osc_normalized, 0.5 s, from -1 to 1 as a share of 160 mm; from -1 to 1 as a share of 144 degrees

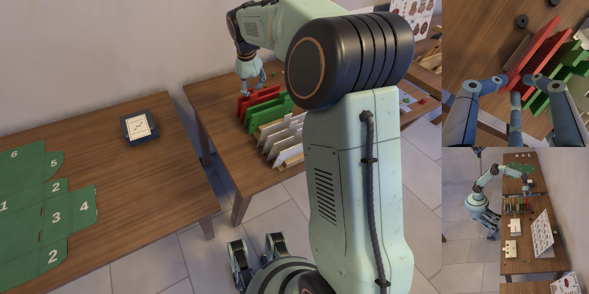R 602 -14 157, 13 -24 -96, -92 -40 -3, 29, tips 0 -23 146, 20 12 147, -19 12 147. Base. Head -10 56. Camera 49 198 611, 55 -10 -83, -17 -98 0

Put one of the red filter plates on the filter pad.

[0.003, 0.001, -0.079, 0.000, 0.000, 0.000, 0.62, 0.000, 0.016, 0.000, -0.016, -0.011, 0.000, 0.011, -0.008, 0.001, 0.000, 0.000, 0.000, 0.000, 0.000]
